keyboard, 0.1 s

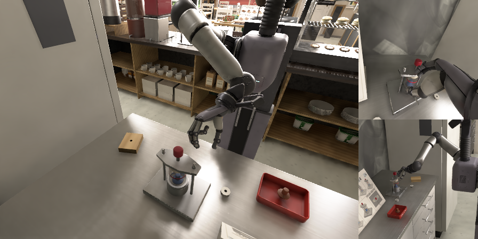R 77 339 349, -9 82 -56, -97 -19 -12, 38, tips 12 14 104, 20 64 105, 5 64 105, -8 34 55. Base. Camera 510, 1 59 80, 100 -2 0

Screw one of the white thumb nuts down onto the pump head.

> d7 f3 s4 i2 q4 j1
